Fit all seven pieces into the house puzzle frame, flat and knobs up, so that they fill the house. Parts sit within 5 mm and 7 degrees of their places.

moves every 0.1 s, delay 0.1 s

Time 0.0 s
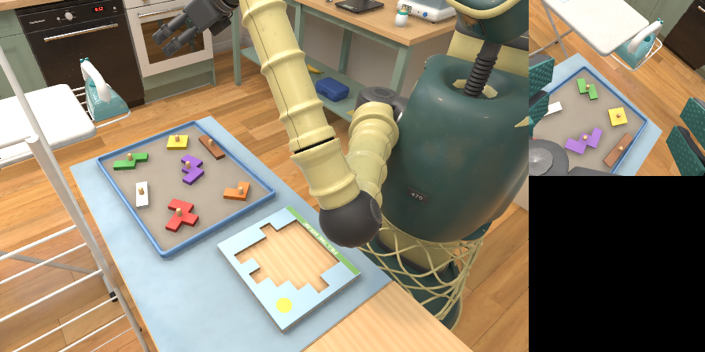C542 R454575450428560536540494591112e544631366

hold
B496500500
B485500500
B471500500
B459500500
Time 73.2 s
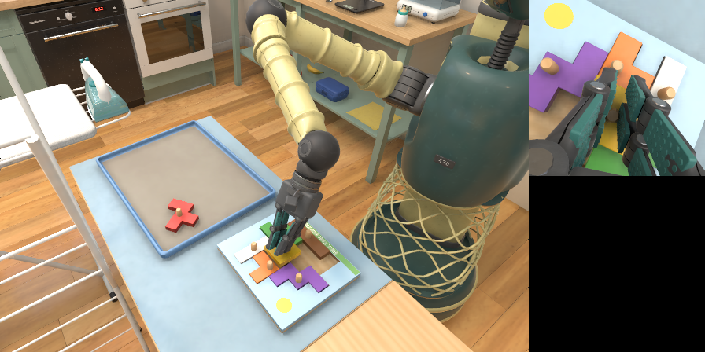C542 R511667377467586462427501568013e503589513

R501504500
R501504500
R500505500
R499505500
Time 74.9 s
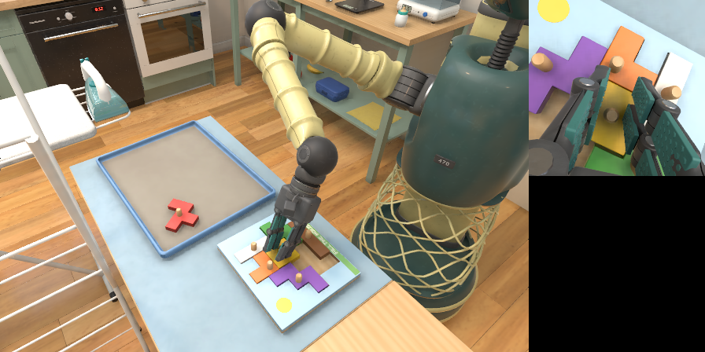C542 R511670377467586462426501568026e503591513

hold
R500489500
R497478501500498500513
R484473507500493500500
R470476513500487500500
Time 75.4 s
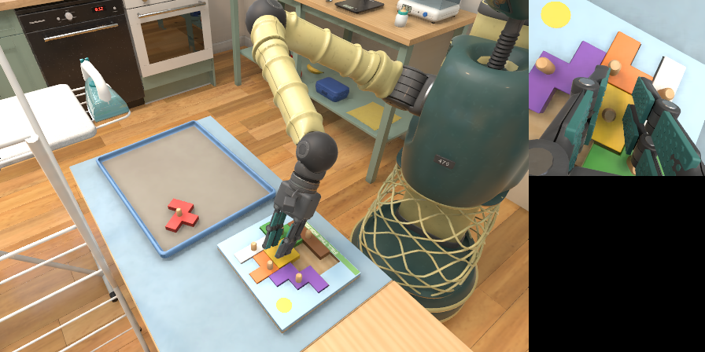C542 R510666378467586462426501567027e503589514

R461483517500484500500
R460490517500482500500
R460494517500482500500
R459496518500482501500
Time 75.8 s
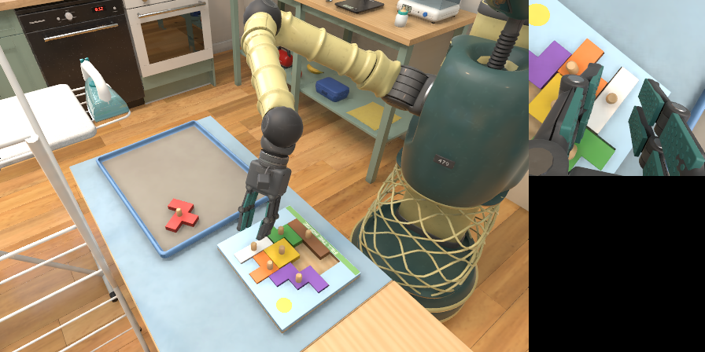C542 R495658384477586455412501548039e500595530

R459498518500481501500
R459500517500482500500
R459501517500482500500e493526515
R460501518500482501500
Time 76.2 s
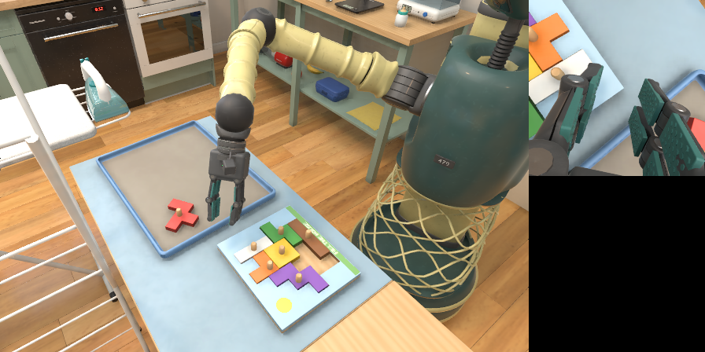C542 R474657394492586450402501518039e496609542

R459502518500482501500
R460502517499482501500
R463505516499483500500
R467507515500486500500
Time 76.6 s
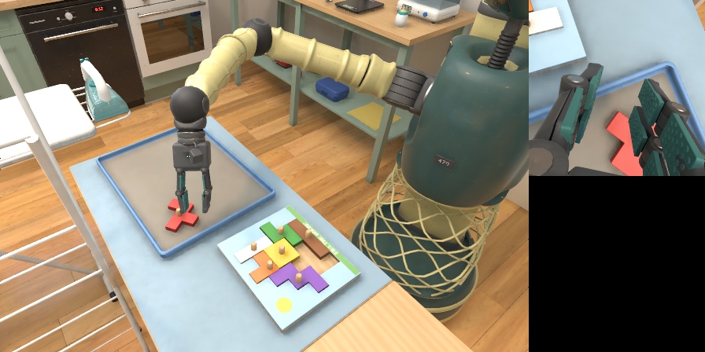C542 R459658401504586449400501494039e495615544

R477510510501491501500
R488510505500496501500
R496506501
hold
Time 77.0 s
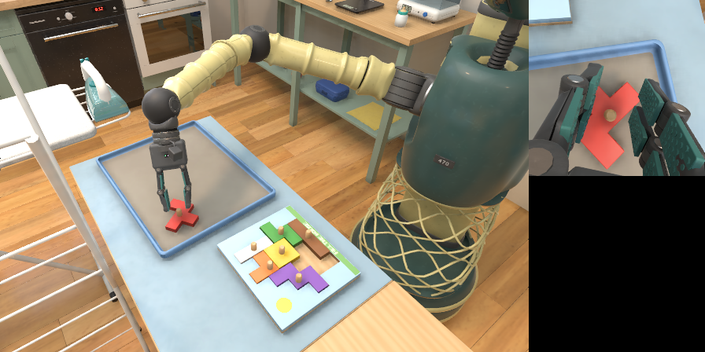C542 R448662406511586450402501479039e494619543

hold
hold
hold
hold
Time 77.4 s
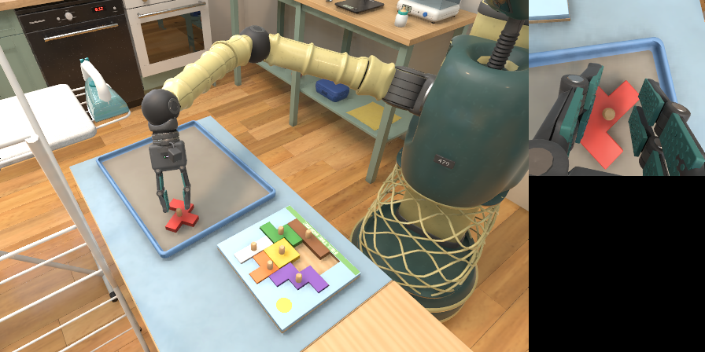C542 R447662406511586450402500479039e493619543

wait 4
R501505500500500500489
R501511500
R501514501
R501513501500500501500
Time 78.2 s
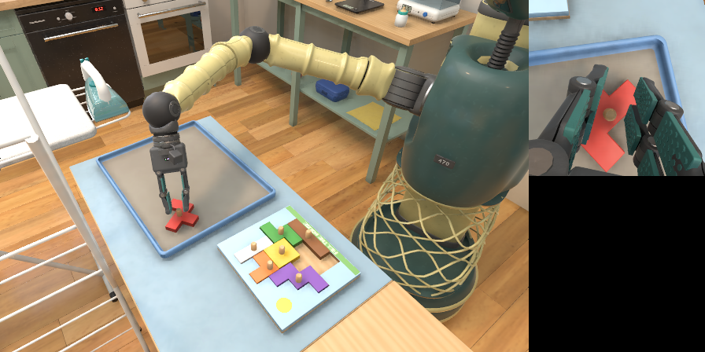C542 R448665406511586450402500479027e493620543

R500510500
R500508499
hold
hold
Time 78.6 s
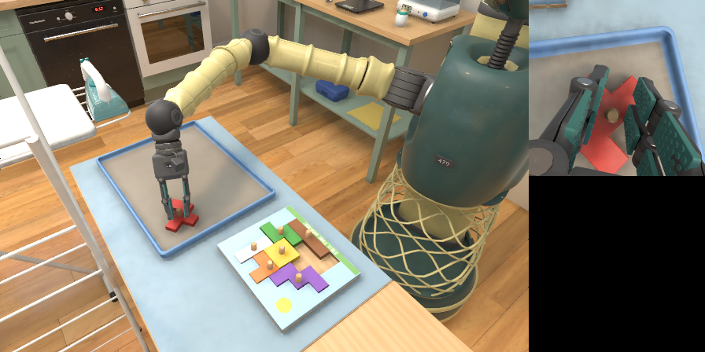C542 R448670406510586450402500479028e493622544

R501499500500500500472
hold
hold
hold
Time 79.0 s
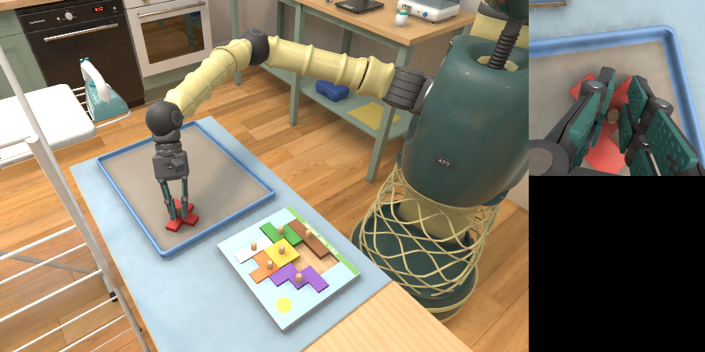C542 R448670406511586450402500479013e493622544

hold
hold
R501489500
R503478499500502500500
R513470495501509500500
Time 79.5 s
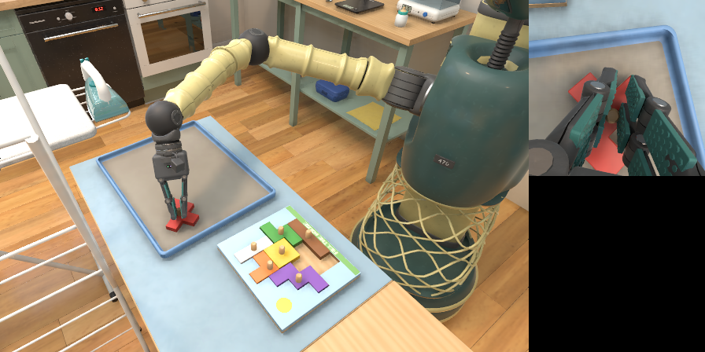C542 R448668406510586450402500479013e493620544

R523469491501516500500
R530476489500522501500
R532485489500526500500
R533490488500527500500
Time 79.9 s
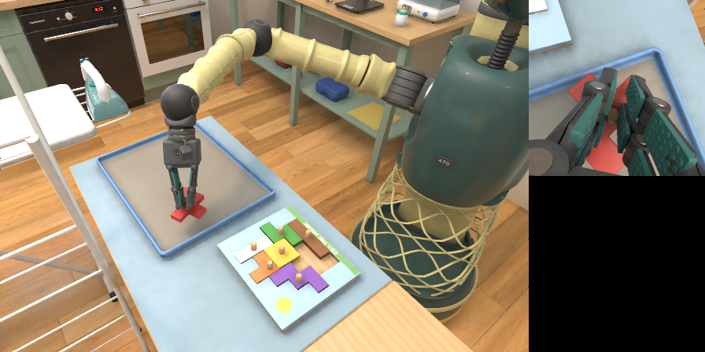C542 R456657403499586449400499502013e495614546

R534493487500527500500
R534494488500527500500e506477488
R534496489500528500500e506477482
R534498488500528500500
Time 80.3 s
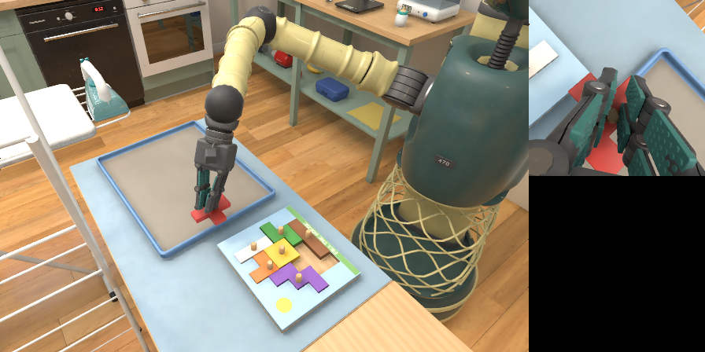C542 R471654397478586454409499542013e498603543

R534498487500527500500
R534498488500527500500
R534499488500528500500
R535500488501528500500
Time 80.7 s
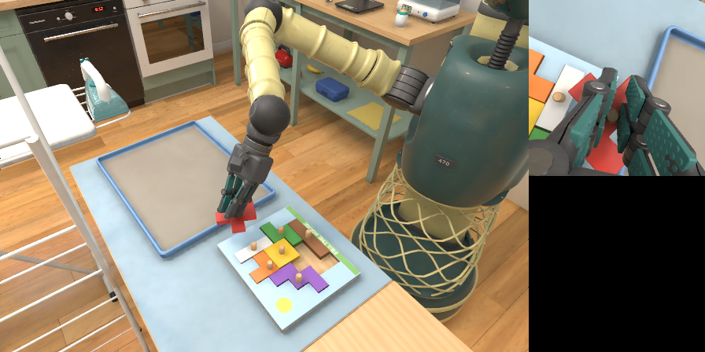C542 R485653392461586466434499575013e502591531

R535500488501528500500
R535500489500528500500
R534502489500527499500
R534503488500527499500
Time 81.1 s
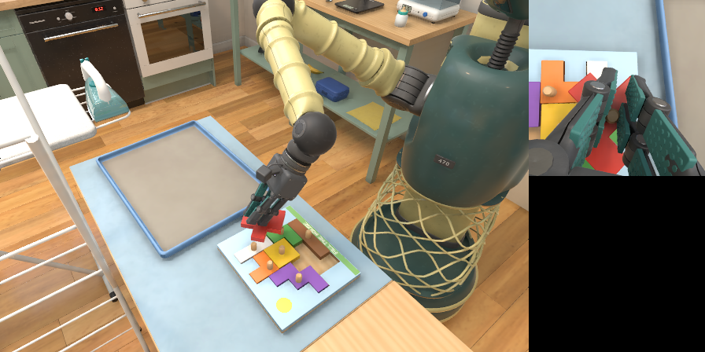C542 R500654387450586486472499596013e509579511

R534504488500528500500
R535505489501528500500e520492452
R534507489501526500500
R531514489500522500500
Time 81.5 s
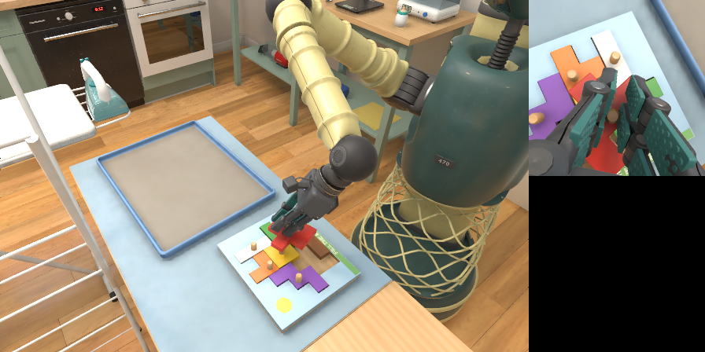C542 R516655382449586508514499599013e518573490

R528518490500516500500
R517519495500509500500
R506517498
R500509500
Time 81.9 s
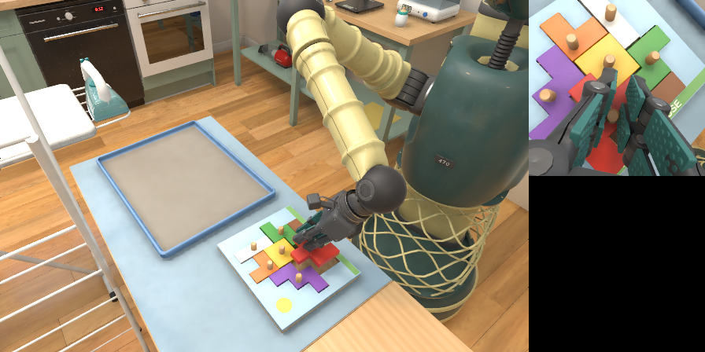C542 R527663378452585521538499592013e523574475

R500502500
hold
hold
hold
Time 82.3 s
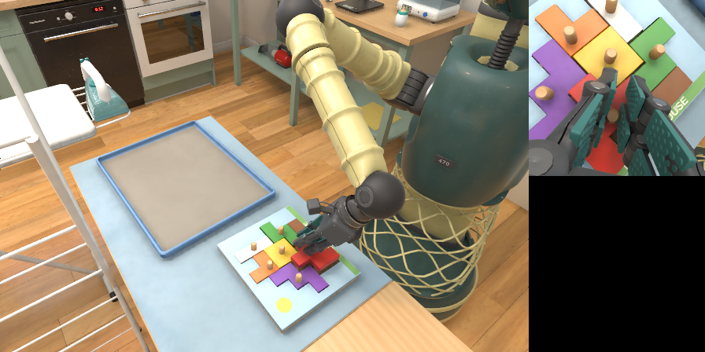C542 R527665378452586520538499592013e523575475

hold
R500500500
R499500501
hold
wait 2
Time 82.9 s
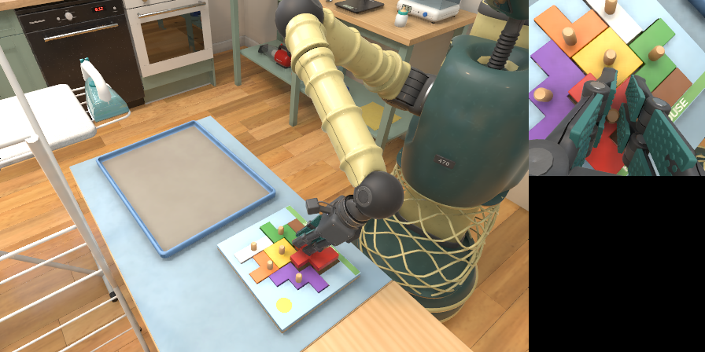C542 R527665378452586520538499592013e523575475

R501500500
R502500499
R503500499499500499500
R502502499
R501504500
R500505500
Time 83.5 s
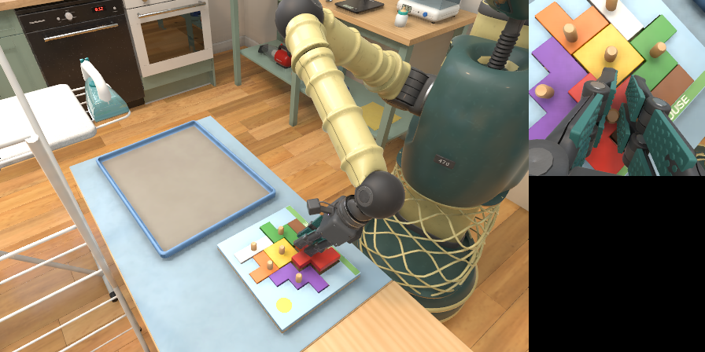C542 R527666378453586520538500592013e523575475

R500505500
R500505500
R501505500
R501505500
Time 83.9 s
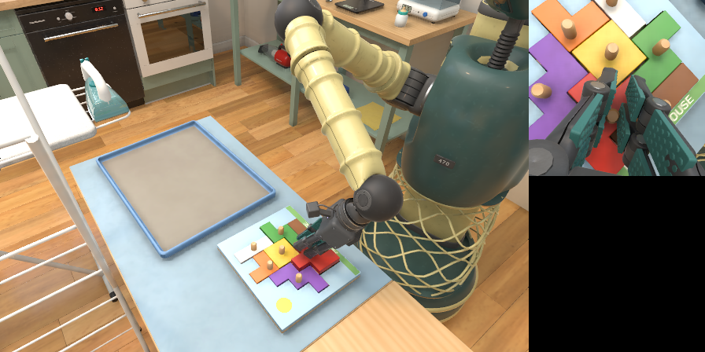C542 R527668378453586520538500592013e522576474

R501504500
R501503500
R501502500
hold
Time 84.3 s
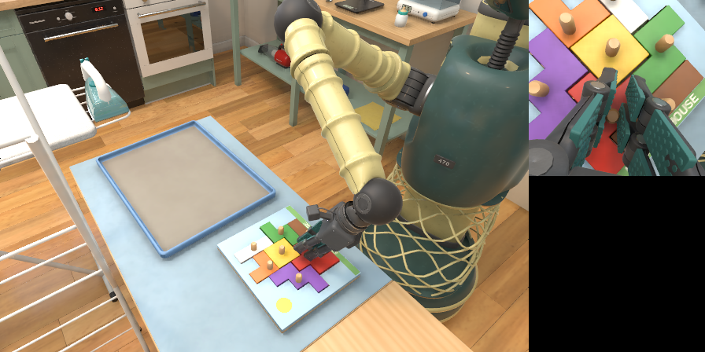C542 R528670378453586520538500592013e522577474

hold
R500501500500500500513
hold
hold
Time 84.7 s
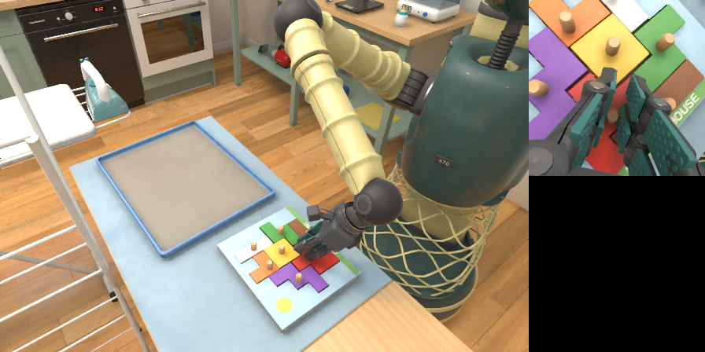C542 R528670378453586520538500592019e522577473

hold
hold
hold
hold
R500488500
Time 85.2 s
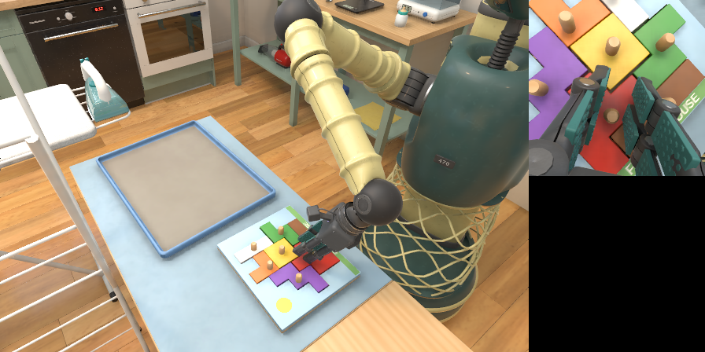C542 R528670378453586520538500592026e522577474

R501475500500499500540
R504461504500494500540e501486518
R507454511500488500540
R511454520500484500540
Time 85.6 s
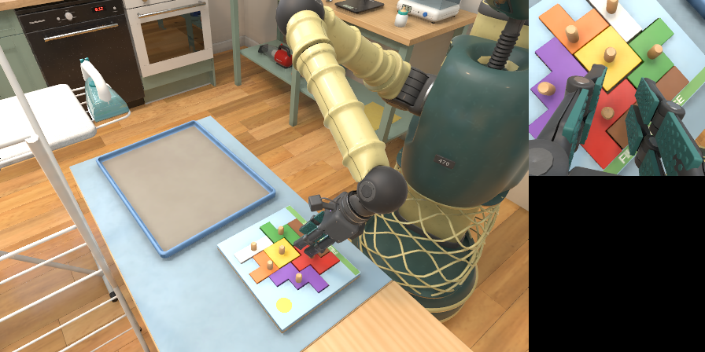C542 R528660378452586518534500594042e523573478

R516458527500482500540
R518465530500483499531
R518471529500485499500
R514479523500490500500
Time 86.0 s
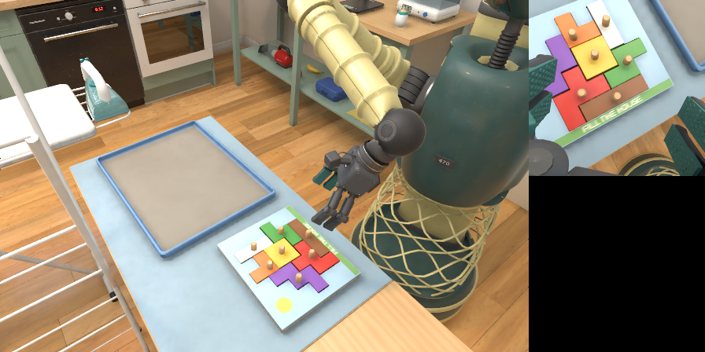C542 R535642389450586504509500600112e523565496

R510486515501495500500e498498517
R505494507
hold
hold
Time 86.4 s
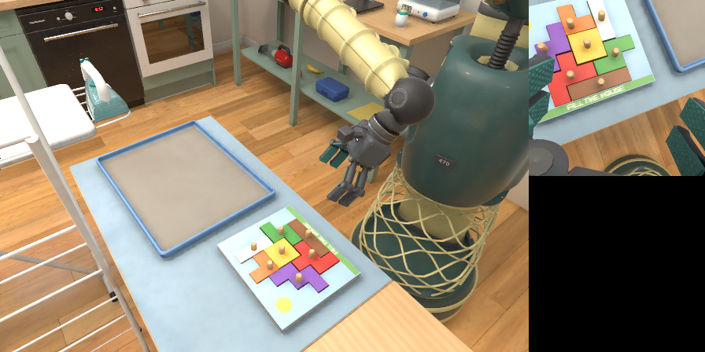C542 R539635396450586499498500600112e522563505

hold
hold
hold
hold
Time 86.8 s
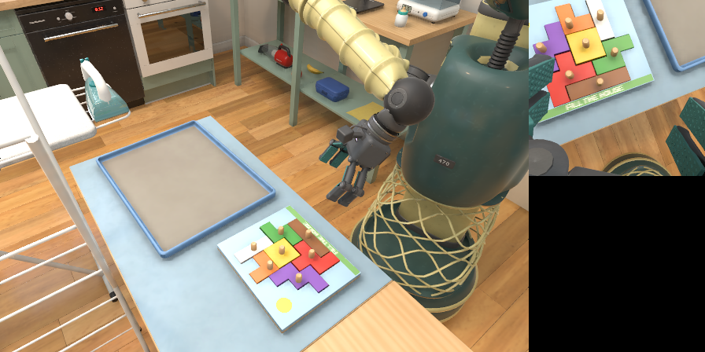C542 R539635396450587500499500600112e522563505

hold
hold
hold
hold
